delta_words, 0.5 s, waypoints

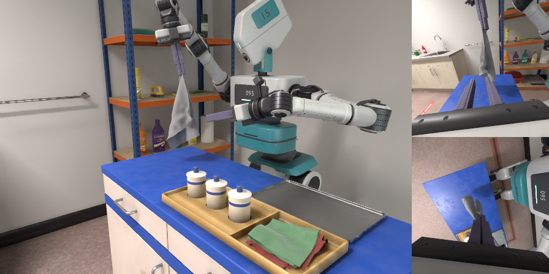R -94 32 1188, 20 98 -5, 97 -19 17, 2. L 24 182 1023, -74 25 63, 65 0 76, 30. Base. Camera 404, 0 24 97, 100 1 0

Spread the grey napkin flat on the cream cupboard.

R right 0 tipaway 0 close 2 L left 22 up 1 away 59 tipaway 4 ccw 13 tipright 9 B500500500
